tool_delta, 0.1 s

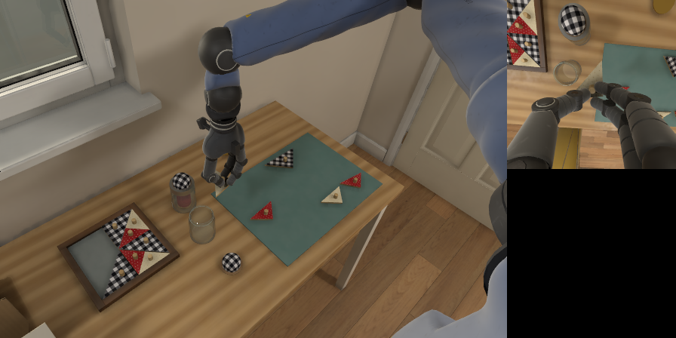R -35 730 657, 1 100 0, 71 -1 70, 2, tips 0 -13 177, 15 14 179, -15 9 177. Camera 1691, 4 72 69, 100 -6 0

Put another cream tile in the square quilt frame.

R510445492501500487498t500505498i500495499m500500500
